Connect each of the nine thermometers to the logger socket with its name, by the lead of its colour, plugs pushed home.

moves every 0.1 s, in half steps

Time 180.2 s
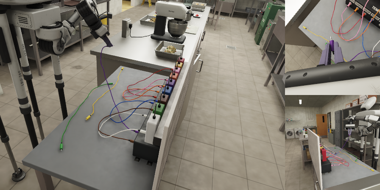C533 R467600523547583530554500416010e427563595

R526502391500538500500
R536510396500540500500
R549522404497540499500
R561532415497538499500
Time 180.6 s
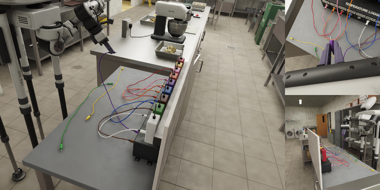C533 R473602503553583517530501405010e442560583

R569542427498538501500
R576548436500540500500
R581554446500540500500
R585558456499538498500
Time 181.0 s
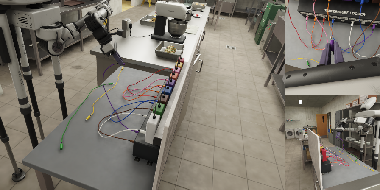C533 R486609490555583504507501400010e451566578

R587558463497538499500
R588558467497538499500
R591560470498536501500
R594562474500532500500
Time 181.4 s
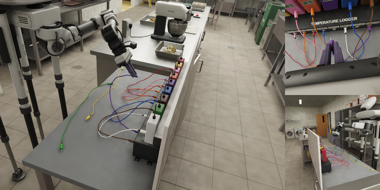C533 R505622482554583488478500402010e457578578

R598562477500522500500
R598560479499514498500
R594554480
R583544484
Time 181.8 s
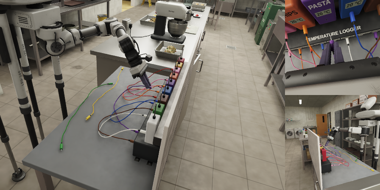C533 R524634477552583482467500406010e463587574

R561528487
R539516492
R518508498
R506504500
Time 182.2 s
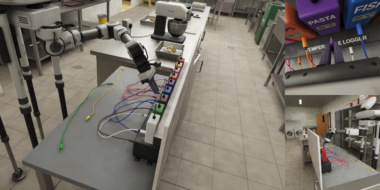C533 R533638474553583481467500406010e467590569

hold
hold
R506498500
R512498498
R514498498
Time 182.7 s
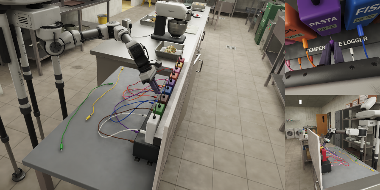C533 R534637474553583481467500406010e467590569

R511500496
R511500496
R511500496
R513500496
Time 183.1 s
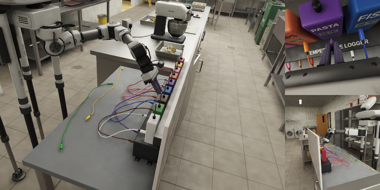C533 R536637474553583481467500406010e468591567

R517500494
R521500493
R522500495
hold
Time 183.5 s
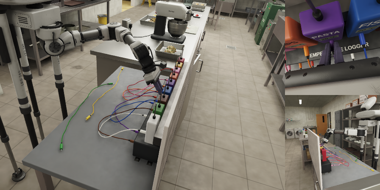C533 R539637472552583482467500406010e469591565

hold
R506500500
R503500501
hold
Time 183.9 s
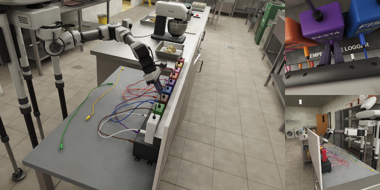C533 R539637472552583481467500406010e469591565

R501500502499500498513
hold
hold
hold
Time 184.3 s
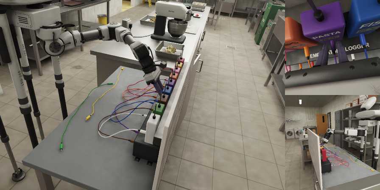C533 R539637473553583481467500406023e469591566

R498500501
R494494502
R491484505
R484474509
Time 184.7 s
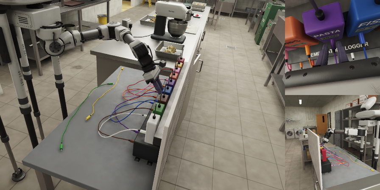C533 R538636473553583481467500406023e468590567

R477470520500498500500
R467470542500492500500
R458476566500484500500
R454486586501472502500
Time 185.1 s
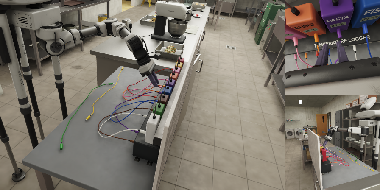C533 R532631481554583484472500404023e463587573

R454496593501466502500
R455504596500462500500
R456512598500462500500
R458516598500460500500
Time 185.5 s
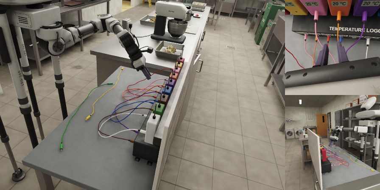C533 R522631502556583499500499400023e453585585

R458518598500460500500
R458520598501462502500
R458520598501462502500
R458522598503462501500
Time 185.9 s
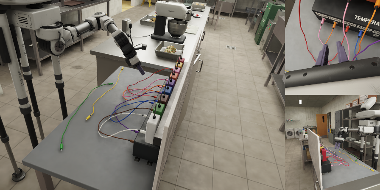C533 R514635522554583514527499404023e442585594

R457522596502460499500
R457524596500460500500
R457526596500462500500
R457528596501462502500
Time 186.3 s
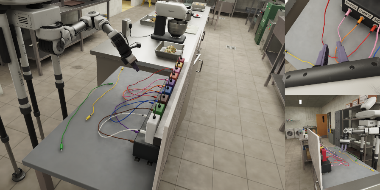C533 R506640542548583528551499414023e431586601

R459528595500462500500
R459530595500462500500
R459530595502462499500
R457530594501460502500
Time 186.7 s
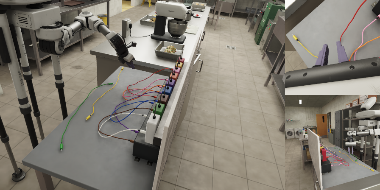C533 R497646561539583540572500431023e419589607

R459532593501460502500
R459534593500462500500
R459534593502462499500
R459536593502462499500
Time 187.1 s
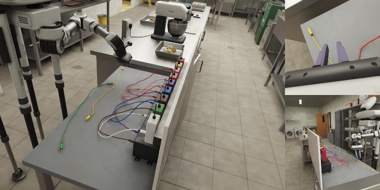C533 R489653580527583549588500453023e407592610

R460538591500462500500
R460542591500462500500
R459544587500464500500
R467544574500474500500
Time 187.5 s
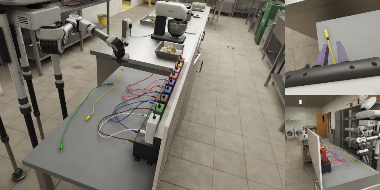C533 R482662598514583554597499476023e398596612

R475540554500486500500
R486530530501494502500
R494516513
R499506503
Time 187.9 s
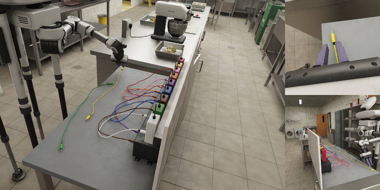C533 R479667603511583555598500481023e394599612

hold
hold
R502500499
hold
R504504505
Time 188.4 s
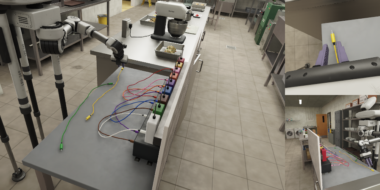C533 R479667603511583555598500481023e394599612

R506508517
R508516525500502500500
R509520527
R507524521500502500500
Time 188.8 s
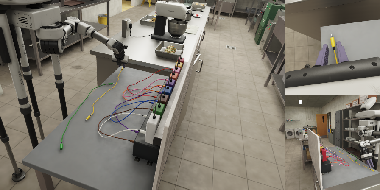C533 R480669607511583555598500480023e394600612

R505526515
R503526510
R502520506
R501512504
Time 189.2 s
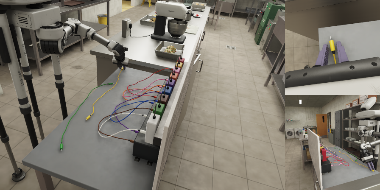C533 R481675610511583554598500479023e394603612

hold
hold
R500500500500502500477
hold
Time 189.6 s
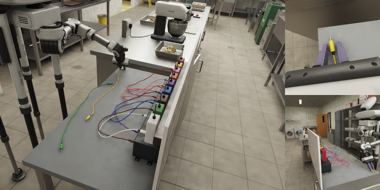C533 R482675610512583554598500479023e394603612

R500500500500500500500
hold
hold
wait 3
R499492498
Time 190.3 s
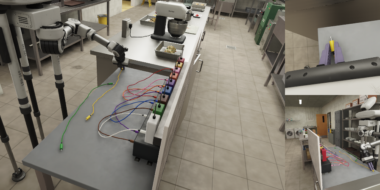C533 R482675610512583554598500479011e394603613

R501482496
R506464487500502500500
R513452477500508500500
R524444458500520500500
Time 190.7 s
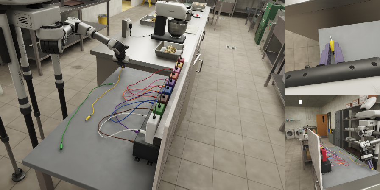C533 R482670608512583554598500478011e394600612

R534446443500532500500
R544452433500538500500
R547460432500540500500
R547464432500542500500
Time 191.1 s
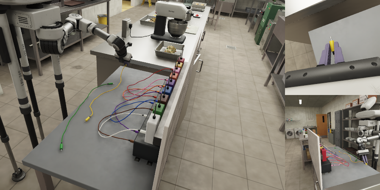C533 R490659595525583550589500454011e399594612

R549466432500542500500
R549470432498540501500
R551472431498540501500
R554474432500542500500
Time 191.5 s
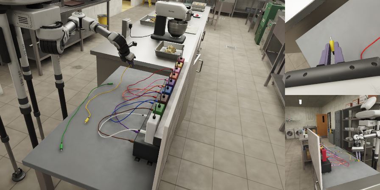C533 R500653581538583540572500431011e405591611

R556474432499542498500
R554476432499542498500
R554476432500542500500
R556476433500540500500
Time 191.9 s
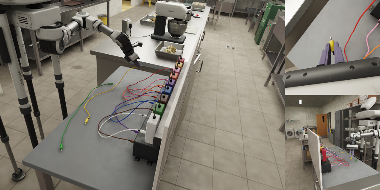C533 R511648567549583528549500413011e413590609

R557476435498540501500
R556478433498542501500
R558480433500542500500
R561480434500540500500
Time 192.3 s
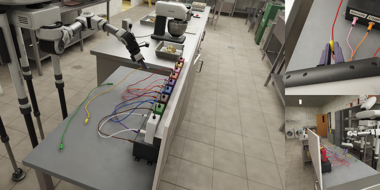C533 R522643554554583513523500403011e422589606

R561480436500540500500
R559482437500542500500
R562484438499542498500
R564486439497542499500
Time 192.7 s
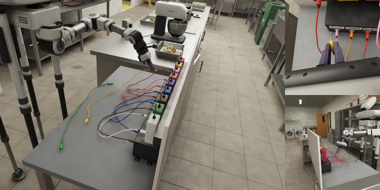C533 R534639541555583497494500400011e432590601

R565488441498540501500
R565490447500534500500
R564494456500528500500
R550498471500516500500
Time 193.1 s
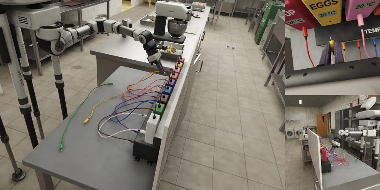C533 R546637531553583485472500404011e444592595

R533502485500508500500
R515502495
hold
hold
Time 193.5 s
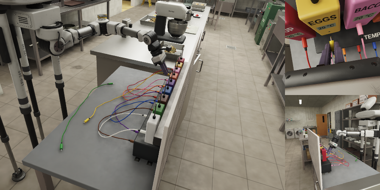C533 R552638528552583481467500406011e447593592

hold
R506500498
R511500496
R513500496500502500500
R513502496
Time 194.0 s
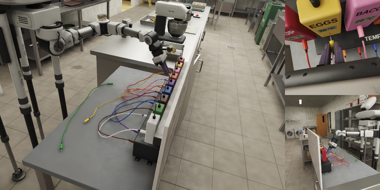C533 R554638528552583481467500406011e448593591

R511500496
R511500496
R513500496
R517500494
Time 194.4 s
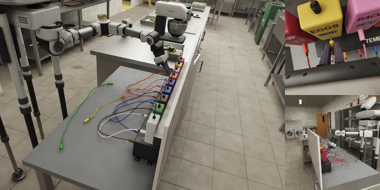C533 R556638527552583481466500406011e450594589

R521502493
R521502493
hold
hold
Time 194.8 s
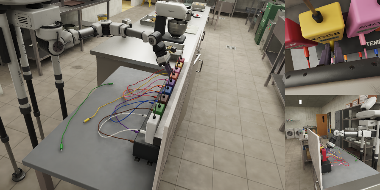C533 R558637526551584481466500406011e453594587

R506502498
R503502501
R500502500
R498502501499500498513
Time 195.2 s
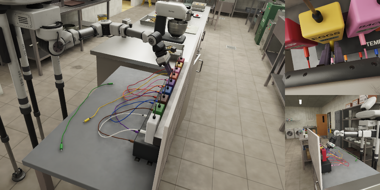C533 R558637526552583481466500406011e452594588

hold
hold
hold
R499498503
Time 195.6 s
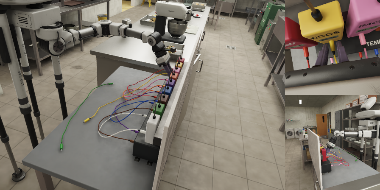C533 R558638526553583481466500406024e452594588

R496492501
R490484503
R482474502
R470468497500502500500
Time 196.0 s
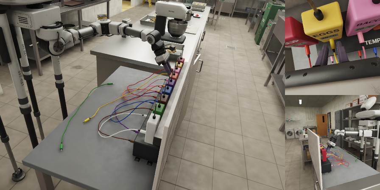C533 R556635527552583481466500406024e450592589

R451468484500512500500
R434474471501522502500
R424488461501532502500
R422496454501538502500
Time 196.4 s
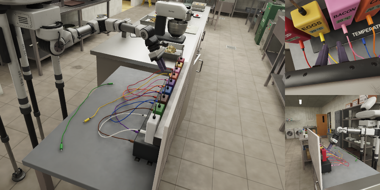C533 R546630523550583476457500410024e445590594

R423506449501540502500
R423510449501540502500
R423514451501542502500
R423516451499542503500
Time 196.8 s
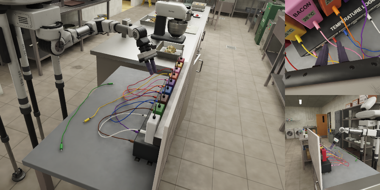C533 R528631512540584463431501427024e440594597

R423518449501542502500
R423518449501540502500
R425520449501542502500
R425522451501542504500
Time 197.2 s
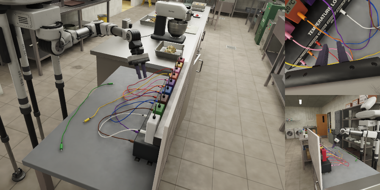C533 R513635502527584454414500450024e439598599

R425524451501542502500
R425524451503540501500
R425524451503540501500
R425526451503540501500
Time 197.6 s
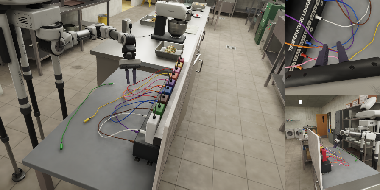C533 R498640493513585449403500476024e440602598

R426528453501542502500
R426528453501542502500
R426528453501540502500
R426530453502540499500
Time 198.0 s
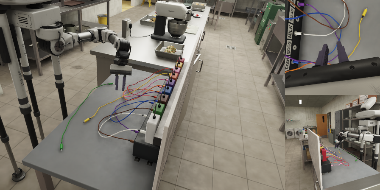C533 R483645483498586448400500504024e444607595

R428532452502540499500
R428532454500542500500
R428534454501542502500
R429534456503540501500
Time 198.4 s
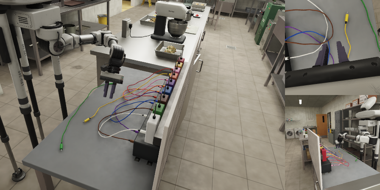C533 R468652474483586452405500533024e451610589

R429538456502540499500
R431542457502538499500
R442544462500530500500
R454542469500518500500
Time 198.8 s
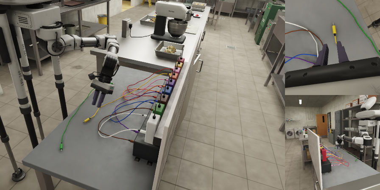C533 R456659466473587458416500554024e459614580

R473530481500508500500
R487516492
R497506499
hold
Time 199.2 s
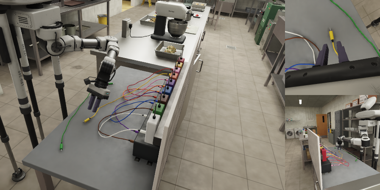C533 R450665463471587460419500558024e461616577

hold
R493508490
R486518477500502500500
R479528469
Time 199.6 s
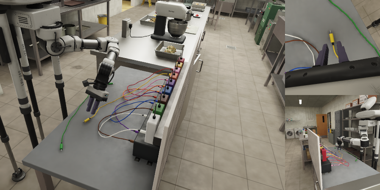C533 R449666461470587460419500559024e462617575

R482532470
R484532478
R492530488
R496522493
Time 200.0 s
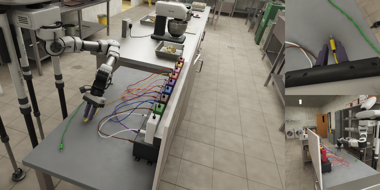C533 R446673456470587460419500559024e465620571

R497516497
hold
hold
R500500500
R500500500500500500477
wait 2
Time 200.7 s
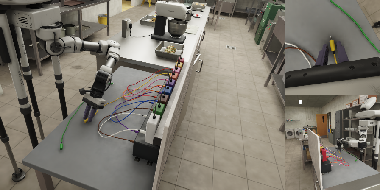C533 R446674456470587460419500559024e465621570

hold
hold
hold
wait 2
R500492500
